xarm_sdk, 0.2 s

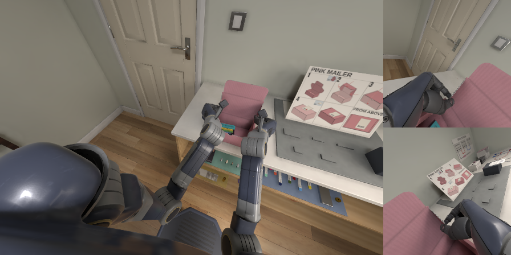R 605 -97 160, 83 38 -40, 42 -91 1, 0, tips 19 41 124, 16 56 126, 7 45 63, -10 43 56, -22 41 51. L 606 86 158, 83 -38 -41, -42 -91 0, 0, tips 18 -38 125, 16 -54 126, 6 -45 63, -10 -43 55, -22 -42 51. Base. Head 22 50. Camera 104 29 587, 59 24 -77, 38 -93 0
right.set_servo_cartesian([604.6, -96.5, 159.9, 178.7, -66.3, 26.0])
right.set_gripper_position(0)
right.move_thumb(19.1, 41.2, 124.5)
right.move_index(15.9, 56.3, 126.0)
right.move_middle(6.5, 44.6, 62.5)
right.move_ring(-10.1, 43.2, 55.9)
right.move_little(-21.7, 41.4, 51.1)
left.set_servo_cartesian([605.9, 86.1, 157.9, -179.6, -65.9, -25.2])
left.set_gripper_position(0)
left.move_thumb(18.0, -37.6, 124.6)
left.move_index(16.1, -54.2, 126.3)
left.move_middle(6.4, -44.6, 62.9)
left.move_ring(-10.3, -43.1, 55.4)
left.move_little(-22.3, -41.6, 50.5)
base.move(0.0, 0.0, 0.0)
head.move(22.2, 50.0)

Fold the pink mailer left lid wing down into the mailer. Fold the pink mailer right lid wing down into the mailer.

right.set_servo_cartesian([597.8, -90.5, 150.2, 179.7, -66.1, 26.2])
right.move_thumb(20.1, 59.3, 117.5)
right.move_index(19.7, 35.6, 117.1)
right.move_ring(-10.3, 43.5, 55.6)
right.move_little(-21.0, 40.5, 51.8)
left.set_servo_cartesian([598.7, 79.3, 150.2, -180.3, -66.0, -26.0])
left.move_thumb(17.2, -55.6, 117.6)
left.move_index(19.6, -32.7, 116.7)
left.move_middle(6.4, -44.6, 62.8)
left.move_ring(-10.6, -42.6, 55.8)
left.move_little(-22.0, -41.6, 50.5)
base.move(0.0, -0.1, 0.0)
